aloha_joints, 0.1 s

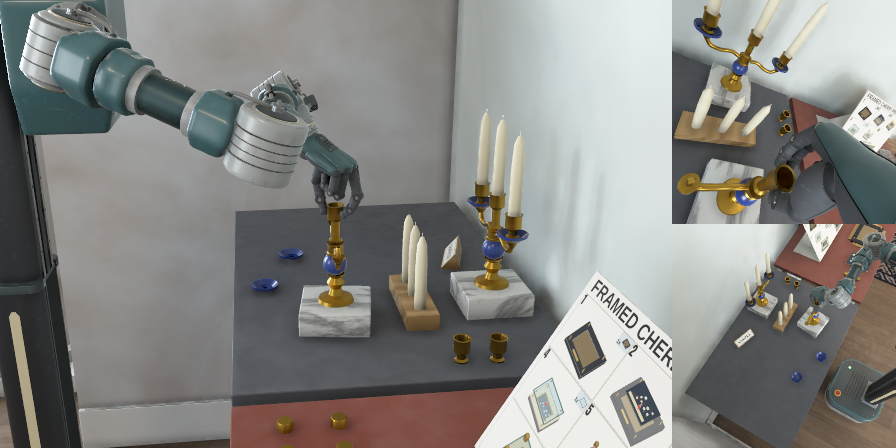R joints 69 29 -88 119 36 -108 110, 472 -35 225, 0 -2 -100, 88 -47 0, 25, tips 13 25 125, 23 65 125, 6 65 125, -10 43 56, -22 42 51. Torso joints 826. Base. Camera 341 -1331 671, 9 93 -34, 99 -10 -1
[1.203, 0.507, -1.529, 2.071, 0.625, -1.889, 1.923, 0.26, 0.013, 0.025, 0.125, 0.023, 0.065, 0.125, 0.006, 0.065, 0.125, -0.010, 0.043, 0.056, -0.022, 0.042, 0.051, 0.826, 0.000, 0.000, 0.000]

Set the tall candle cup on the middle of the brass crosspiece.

[1.206, 0.510, -1.528, 2.072, 0.620, -1.878, 1.916, 0.11, 0.013, 0.026, 0.125, 0.023, 0.064, 0.125, 0.006, 0.064, 0.125, -0.010, 0.043, 0.056, -0.021, 0.041, 0.051, 0.826, 0.000, 0.000, 0.000]
